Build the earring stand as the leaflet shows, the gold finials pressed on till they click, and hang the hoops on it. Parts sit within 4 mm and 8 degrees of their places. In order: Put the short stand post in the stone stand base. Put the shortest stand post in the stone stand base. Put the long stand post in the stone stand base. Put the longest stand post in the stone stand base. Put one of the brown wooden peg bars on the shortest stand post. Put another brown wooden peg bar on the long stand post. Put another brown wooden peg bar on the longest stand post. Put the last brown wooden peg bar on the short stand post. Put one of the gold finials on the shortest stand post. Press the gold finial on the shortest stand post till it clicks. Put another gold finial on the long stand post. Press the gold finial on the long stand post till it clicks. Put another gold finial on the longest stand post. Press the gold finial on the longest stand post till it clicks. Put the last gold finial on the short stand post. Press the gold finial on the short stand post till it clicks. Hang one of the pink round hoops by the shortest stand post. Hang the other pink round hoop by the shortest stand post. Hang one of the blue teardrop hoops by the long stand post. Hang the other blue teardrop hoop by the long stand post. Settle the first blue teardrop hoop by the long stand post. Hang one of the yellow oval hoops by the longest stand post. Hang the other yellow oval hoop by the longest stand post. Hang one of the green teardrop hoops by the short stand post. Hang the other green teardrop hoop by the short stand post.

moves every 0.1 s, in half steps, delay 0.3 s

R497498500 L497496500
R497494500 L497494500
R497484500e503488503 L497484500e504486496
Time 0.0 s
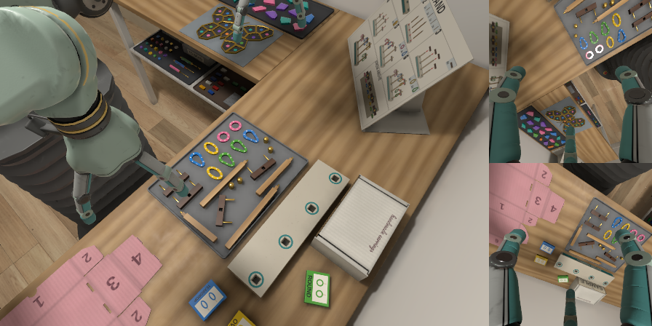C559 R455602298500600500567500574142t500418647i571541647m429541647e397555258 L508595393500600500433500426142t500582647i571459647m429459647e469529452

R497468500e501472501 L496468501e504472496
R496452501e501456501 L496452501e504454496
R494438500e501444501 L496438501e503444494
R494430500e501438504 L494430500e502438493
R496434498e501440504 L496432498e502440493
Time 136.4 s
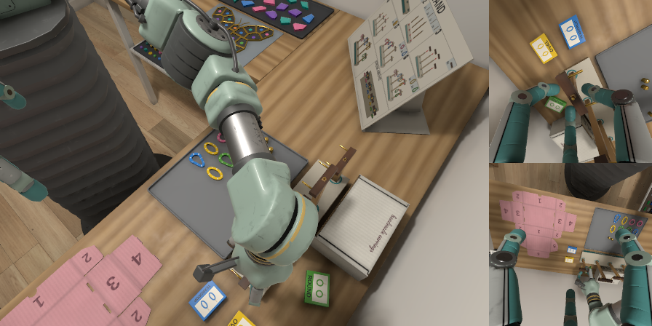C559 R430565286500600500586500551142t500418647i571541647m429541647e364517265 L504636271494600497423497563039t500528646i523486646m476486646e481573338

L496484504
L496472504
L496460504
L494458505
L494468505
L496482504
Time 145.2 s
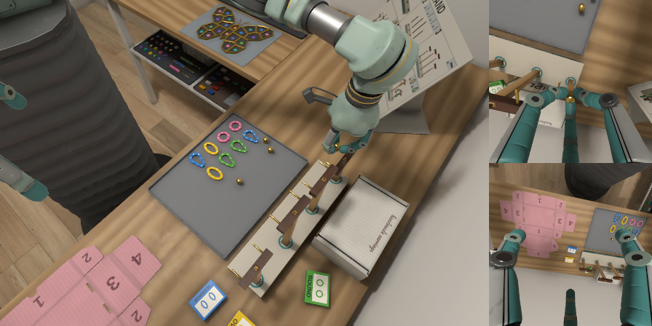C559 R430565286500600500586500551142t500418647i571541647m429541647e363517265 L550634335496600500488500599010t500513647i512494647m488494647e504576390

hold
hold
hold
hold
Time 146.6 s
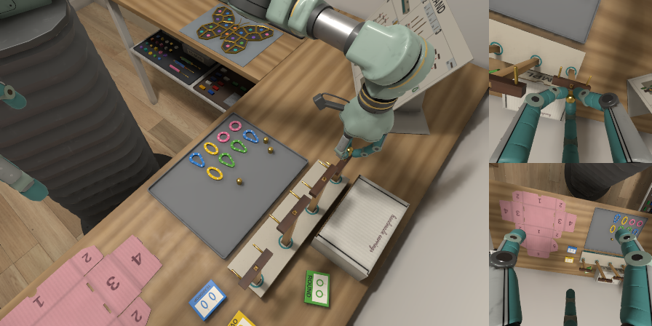C559 R430565286500600500586500551142t500418647i571541647m429541647e363517265 L554633332499600500486500599010t500513647i512494647m489494647e504574382

L496510504501500501500
L496510504
L496510501500500503500
L496510501
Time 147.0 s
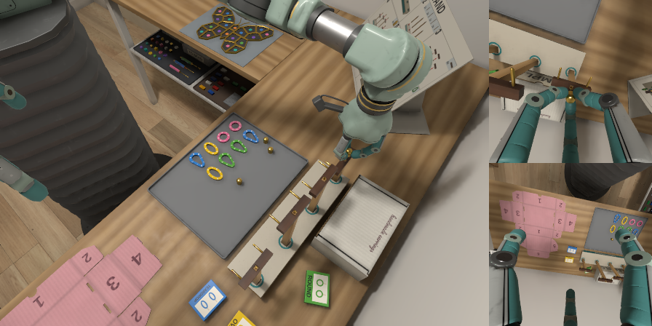C559 R430565286500600500586500551142t500418647i571541647m429541647e363517265 L554635332499600500486500599010t500513647i512494647m489494647e504575382

L494508503
L496506504
L496504504
L496504504
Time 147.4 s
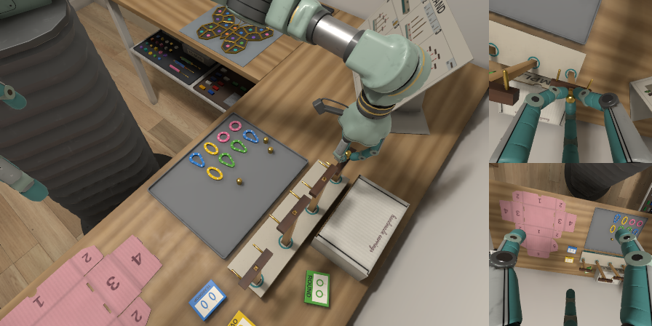C559 R430565286500600500586500551142t500418647i571541647m429541647e363517265 L554638332498600500486500599010t500513647i512494647m489494647e503575381

hold
L496502501
L494502500
L494502500
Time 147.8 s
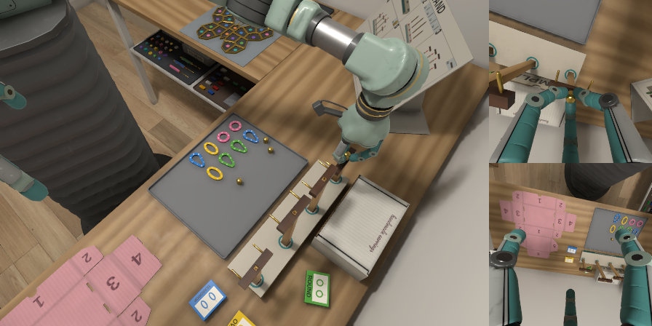C559 R430565286500600500586500551142t500418647i571541647m429541647e363517265 L554639333498600500486500599010t500513647i512494647m489494647e503576381

hold
L494498503
hold
hold
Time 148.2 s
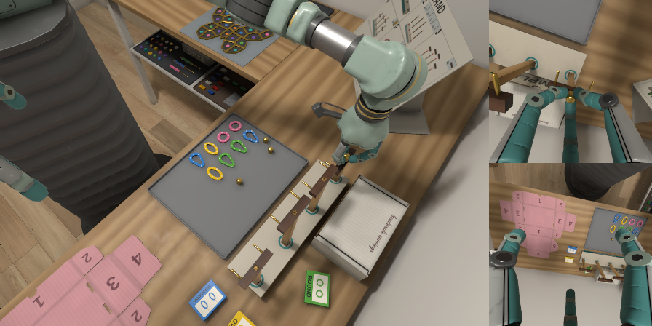C559 R430565286500600500586500551142t500418647i571541647m429541647e363517265 L554640333498600500486500599010t500513647i512494647m489494647e503576380

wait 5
Lt500512500i508495500m492495500
Lt500516498i511494499m489494499
Lt500515497i510494498m490494498
Lt500503500i504497500m496498500
Lt500494501i498500501m502501501
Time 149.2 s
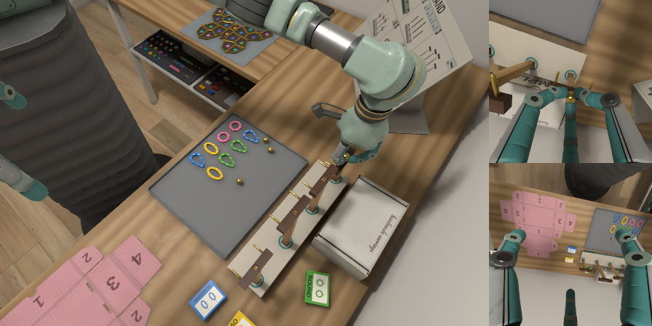C559 R430565286500600500586500551142t500418647i571541647m429541647e363517265 L554640333498600500486500599017t500518647i514493647m486492647e503576380

Lt500492502i496502501m504502501
hold
Lt500497500
hold
